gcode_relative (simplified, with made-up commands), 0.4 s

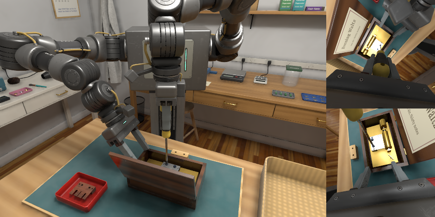R 524 -88 82, 22 54 -81, 93 -37 0, 60. L 542 -7 207, 0 0 -100, -100 1 0, 32. Camera 1002 -7 488, -88 -2 -47, -1 100 -1

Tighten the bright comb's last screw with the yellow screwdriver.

T1 G91 G1 X0.0 Y0.0 Z0.0 A0.0 B0.0 C0.0 S59.7
T2 G91 G1 X-0.6 Y0.6 Z-0.1 A0.1 B0.0 C-50.4 S0.4
